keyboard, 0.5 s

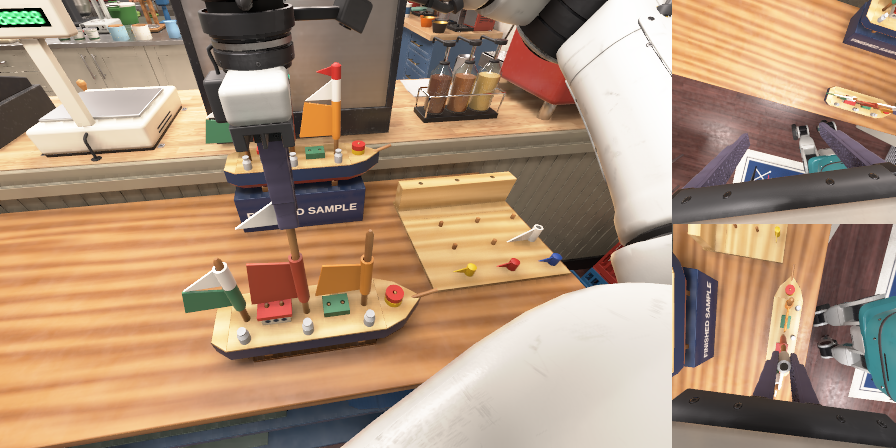R -61 228 259, 3 100 -1, 15 -1 -99, 20. L -422 30 81, 0 100 0, 84 0 54, 128. Base. Head -32 44. Camera 546, 0 69 72, 100 0 0

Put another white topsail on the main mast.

R> d2 f34 w1 j1 x20
